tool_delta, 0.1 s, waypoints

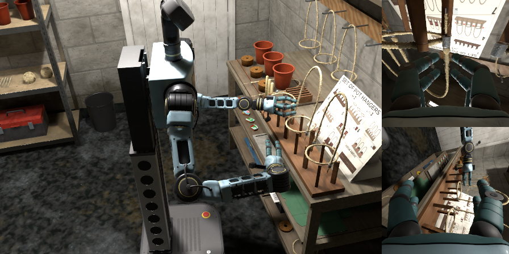R 234 1004 1146, 1 38 92, 19 -91 37, 112, tips 19 -66 131, 19 66 131, -19 66 131, -19 -66 131. L 400 1007 1499, 97 -1 -26, 26 4 97, 21, tips 18 19 131, 19 -19 131, -19 -18 131, -19 19 131. Base. Camera 1931, -4 59 81, 100 7 0

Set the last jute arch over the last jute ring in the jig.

R500500500500499500500t500500500i500500500m500500500r500500500 L500497490500500501501t500500500i500500500m500500500r500500500 B500499500
